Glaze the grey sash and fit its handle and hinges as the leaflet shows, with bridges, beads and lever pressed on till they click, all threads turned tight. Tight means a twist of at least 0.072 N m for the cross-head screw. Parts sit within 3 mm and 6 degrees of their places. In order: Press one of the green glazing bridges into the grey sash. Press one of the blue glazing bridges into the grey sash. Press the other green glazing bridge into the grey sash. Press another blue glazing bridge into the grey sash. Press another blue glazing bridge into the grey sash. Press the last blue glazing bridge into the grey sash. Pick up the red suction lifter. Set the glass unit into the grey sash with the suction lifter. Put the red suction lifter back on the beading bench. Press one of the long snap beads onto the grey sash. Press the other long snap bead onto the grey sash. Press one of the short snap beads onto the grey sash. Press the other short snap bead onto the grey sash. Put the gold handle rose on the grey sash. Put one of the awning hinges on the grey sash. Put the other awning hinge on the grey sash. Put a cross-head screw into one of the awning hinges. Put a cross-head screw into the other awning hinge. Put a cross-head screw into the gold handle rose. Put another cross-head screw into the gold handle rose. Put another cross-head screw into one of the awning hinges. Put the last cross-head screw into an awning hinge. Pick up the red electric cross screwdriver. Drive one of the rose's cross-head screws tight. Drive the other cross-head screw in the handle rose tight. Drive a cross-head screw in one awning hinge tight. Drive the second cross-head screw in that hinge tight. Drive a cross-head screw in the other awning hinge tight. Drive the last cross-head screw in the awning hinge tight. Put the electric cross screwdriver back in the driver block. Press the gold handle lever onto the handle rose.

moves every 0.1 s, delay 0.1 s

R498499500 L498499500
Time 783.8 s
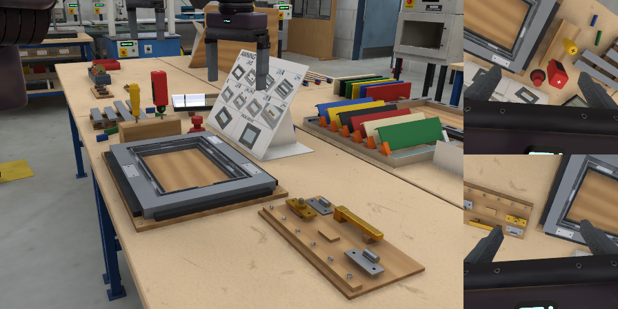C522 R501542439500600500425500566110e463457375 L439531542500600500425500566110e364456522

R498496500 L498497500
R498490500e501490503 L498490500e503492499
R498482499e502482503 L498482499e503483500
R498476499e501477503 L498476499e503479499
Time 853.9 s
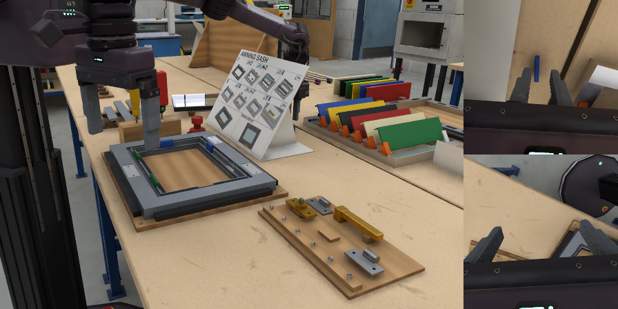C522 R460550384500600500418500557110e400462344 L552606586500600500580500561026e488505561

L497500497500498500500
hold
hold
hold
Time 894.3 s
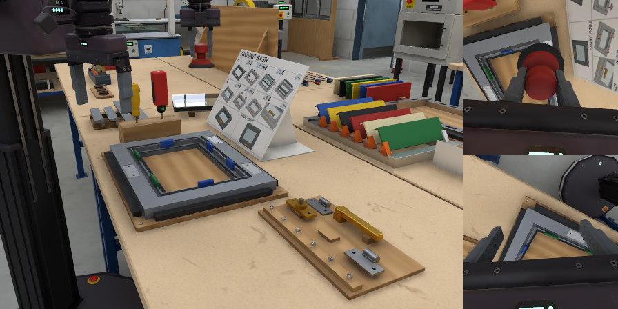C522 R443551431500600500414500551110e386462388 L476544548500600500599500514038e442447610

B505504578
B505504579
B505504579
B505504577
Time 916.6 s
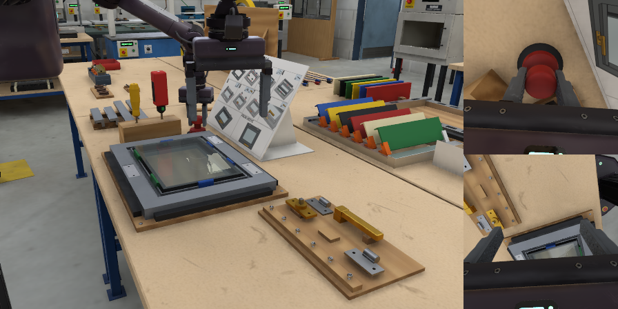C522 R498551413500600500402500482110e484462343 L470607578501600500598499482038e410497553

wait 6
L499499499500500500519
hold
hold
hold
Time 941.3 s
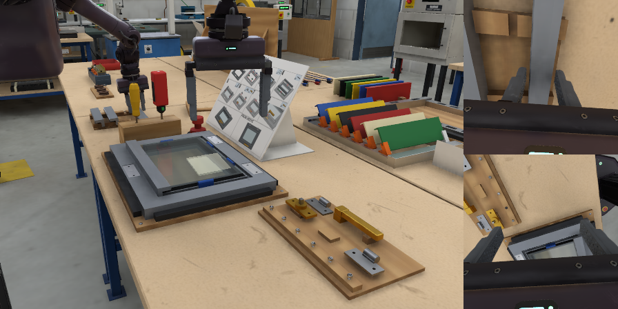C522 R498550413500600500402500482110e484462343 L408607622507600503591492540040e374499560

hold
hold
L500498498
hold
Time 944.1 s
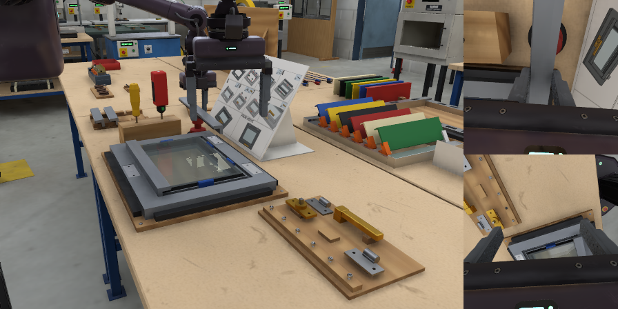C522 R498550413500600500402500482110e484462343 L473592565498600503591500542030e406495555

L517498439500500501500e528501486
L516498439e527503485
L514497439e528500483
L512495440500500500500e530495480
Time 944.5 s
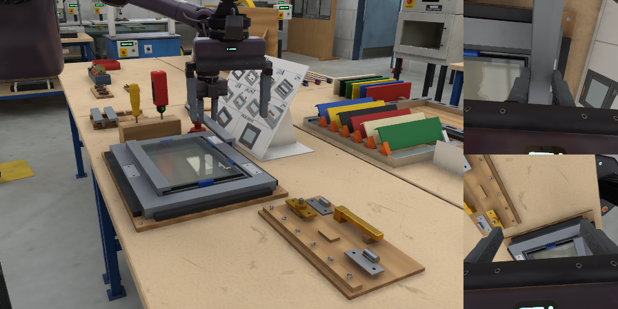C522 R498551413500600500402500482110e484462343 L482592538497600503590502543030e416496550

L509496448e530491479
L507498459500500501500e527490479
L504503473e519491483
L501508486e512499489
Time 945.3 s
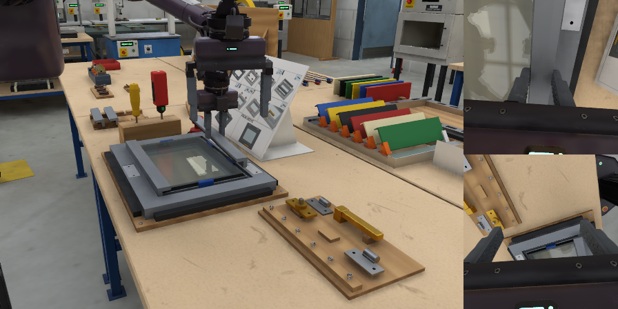C522 R498551413500600500402500482110e484462343 L487594511496600503590503543030e431492539

hold
hold
L498499501
L498500502
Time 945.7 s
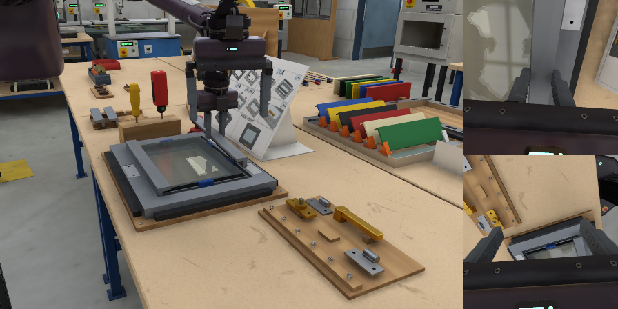C522 R498551413500600500402500482110e484462343 L487594511496600503590503543030e431492539

hold
L498499501
hold
hold
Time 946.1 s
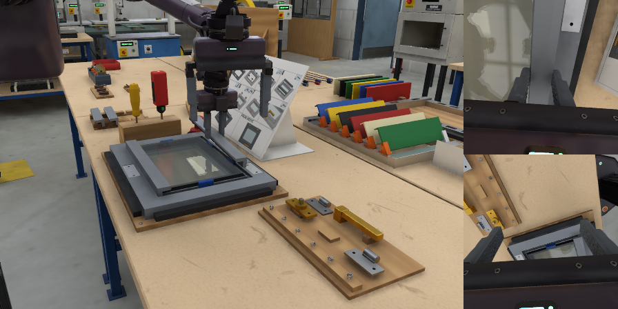C522 R498551413500600500402500482110e484462343 L487594511496600503590503543030e431492539

L502502494
L505506488500499499500
L506509487
L505509489
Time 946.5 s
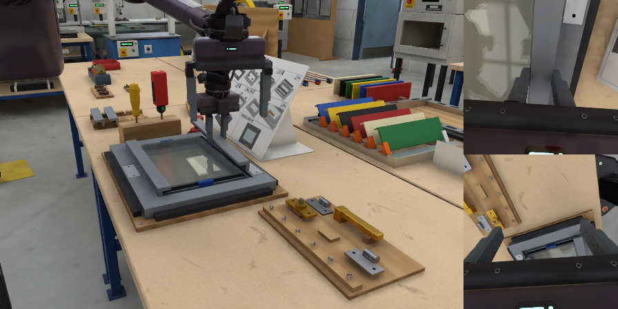C522 R498551413500600500402500482110e484462343 L489596508496600503590502544030e432493537

L502508494
L500507498
L499504499
L499501499
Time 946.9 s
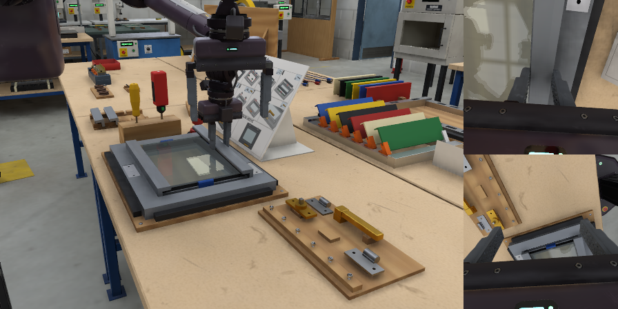C522 R498551413500600500402500482110e484462343 L491600506496600503590502544030e435496534

L499500499499500499500
L499501500498500499500
L499502500497500499500
L499503500497500499500
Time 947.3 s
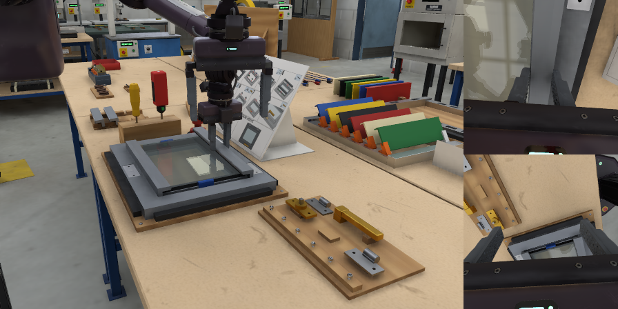C522 R498551413500600500402500482110e484462343 L491601505497600501590502544030e434497535

L499504500498500499500
L499505500
L499505500
L499506500
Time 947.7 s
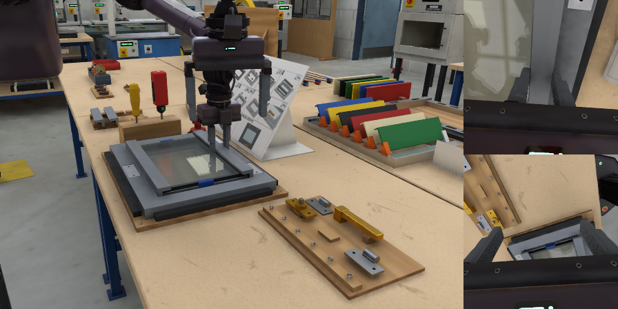C522 R498550413500600500402500482110e484462343 L491602505500600500590500543030e433498536

L499508500
L499510500
L499511500
L499513500
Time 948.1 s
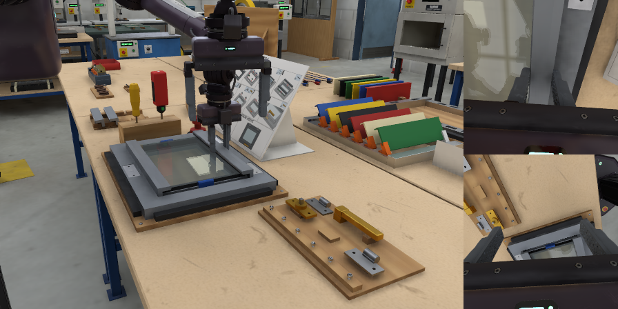C522 R498550413500600500402500482110e484462343 L491602505499600499590501543030e433498536

hold
hold
L500508500
L500505500
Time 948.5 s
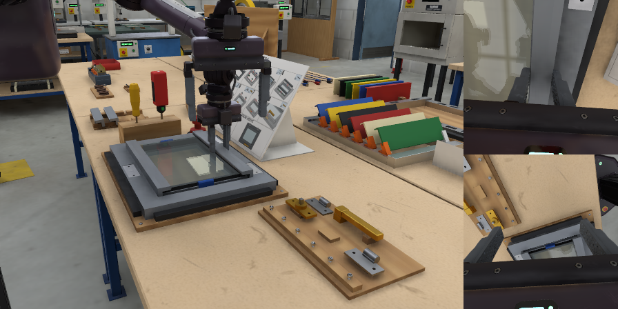C522 R498550413500600500402500482110e484462344 L491602506499600499590501543030e434498535

L500501500
L500498500
hold
hold
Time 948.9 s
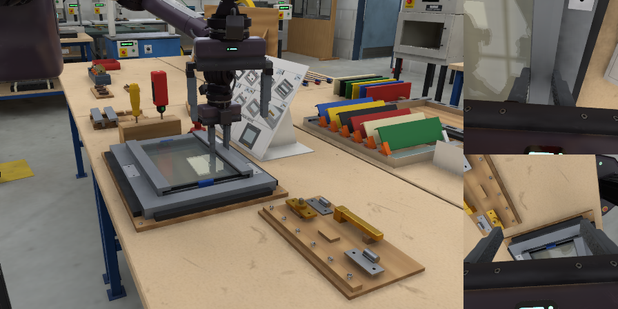C522 R498551413500600500402500482110e484462343 L491602506499600499590501543030e433498536

L498499500500500500500
hold
hold
hold
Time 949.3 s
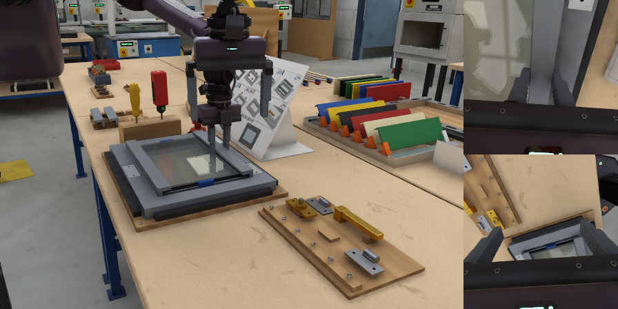C522 R498551413500600500402500482110e484462343 L491602506499600499590501543030e433498536

L498499500500500500510
hold
hold
L499499500
L499499500
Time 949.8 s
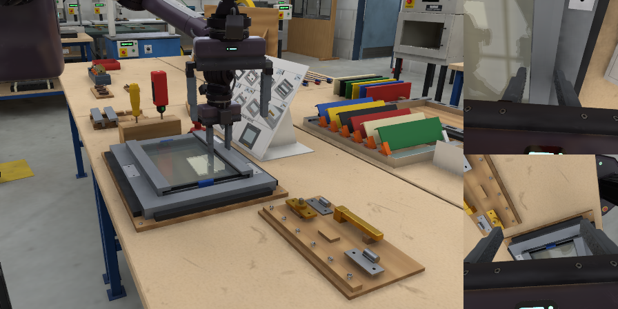C522 R498551413500600500402500482110e484462343 L490602505499600499590501543040e433498536

L499490500
L499478500
L494474501
L485478502
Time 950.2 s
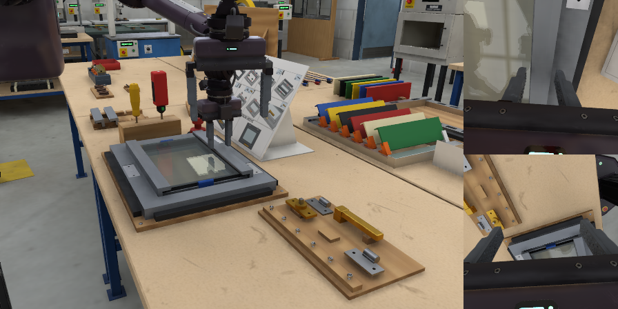C522 R498551413500600500402500482110e484462343 L491597505499600499590501543040e432496537

L471486504
L458493506
L447496507500501499500
L440496508e460495526
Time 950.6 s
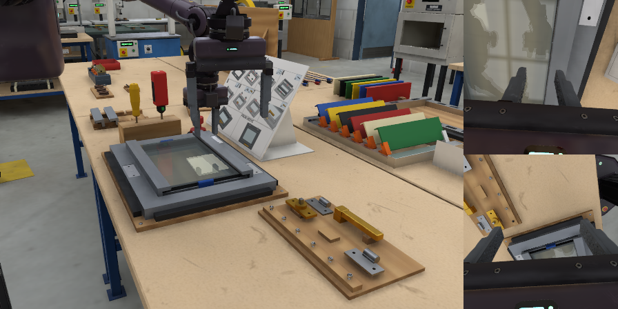C522 R498551413500600500402500482110e484462343 L479591507499600500590501543040e423492545

L437496511e455495524
L437496513500500500500e449497522
L438497516e443499519
L440498520500501500500e437499514
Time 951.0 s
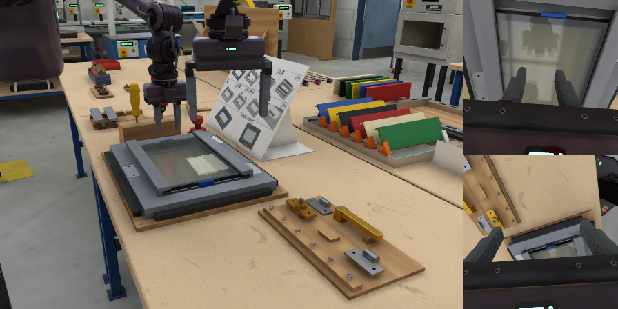C522 R498551413500600500402500482110e484462343 L452589511501600500590500543040e402490557

L441499524
L443498527501500499500
L443499529501500499500
L444499530
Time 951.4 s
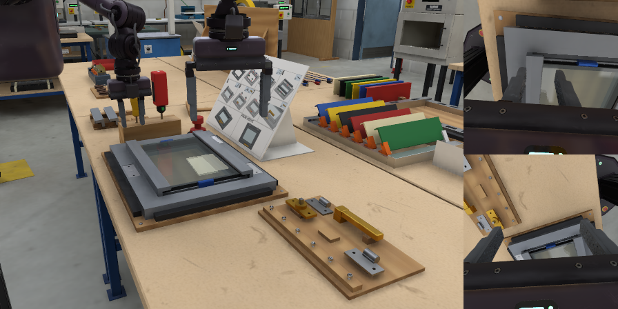C522 R498551413500600500402500482110e484462343 L426588522502600500591498542040e369490560

L445499531500500500500
L447499533501501499500e425504454
L450499537e439504452
L454499542e456502458
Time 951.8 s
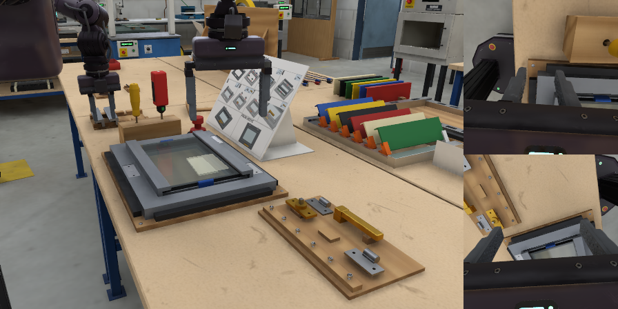C522 R498550413500600500402500482110e484462343 L402588536503600501591497541040e331492544

L458500547501500500500e472499468
L464501551501501499500e484497480
L471501555e496498495
L477500557e505500507
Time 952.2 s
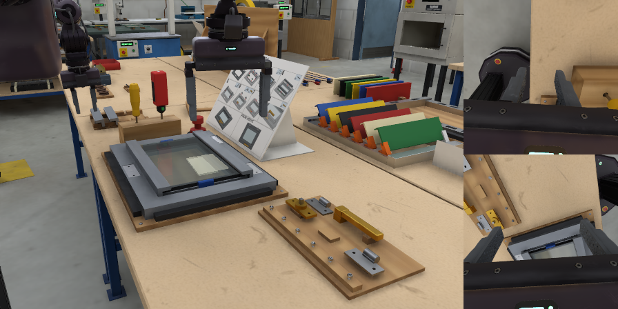C522 R498551413500600500402500482110e484462343 L383588557504600502591495540040e317492529

L483501559501500500500e512502515
L488501561501500499500e518500522
L493501559e524497526
L496500553e527500527
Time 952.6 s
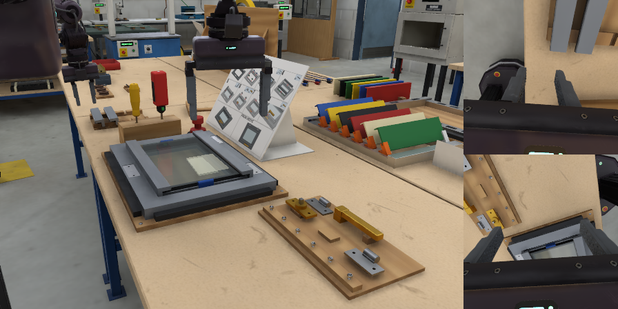C522 R498550413500600500402500482110e484462343 L375589583505600502591494540040e322492535

L498499541e523501520
L498500527501501500500e517500513
L498499513
L499499503501500500500
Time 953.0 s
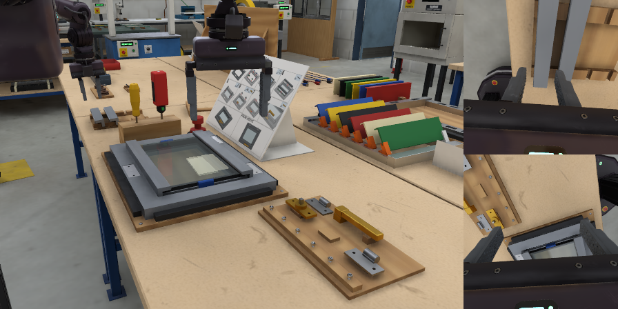C522 R498550414500600500402500482110e484462343 L374589603506600502592494539040e331492544

hold
hold
hold
hold
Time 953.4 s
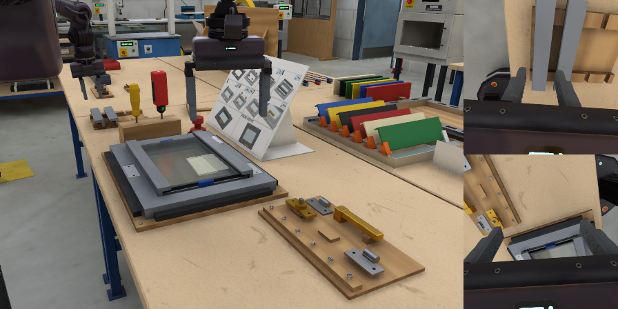C522 R498550413500600500402500482110e484462343 L373589604506600502592494539040e332492545

L500499498
L500499497
hold
hold
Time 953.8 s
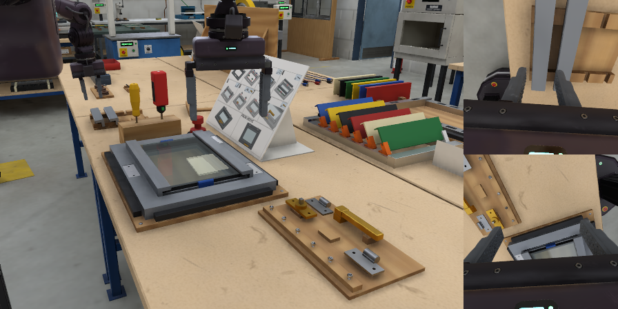C522 R498550414500600500402500482110e484462343 L374589604506600502592494539040e332492544

hold
L499509503
L498521506500499500500
L499528507
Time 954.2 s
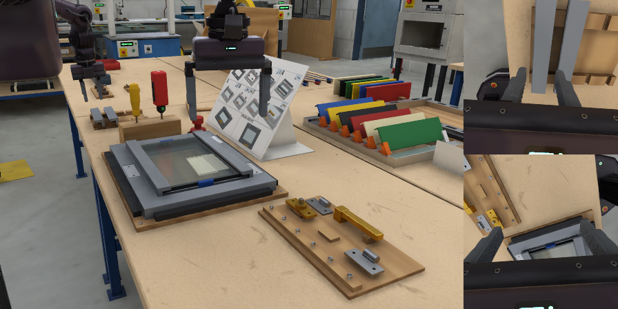C522 R498550413500600500402500482110e484462343 L373592605506600502592494539040e333492545

L499529506
L499522503501500499500
L499513500
L500507498
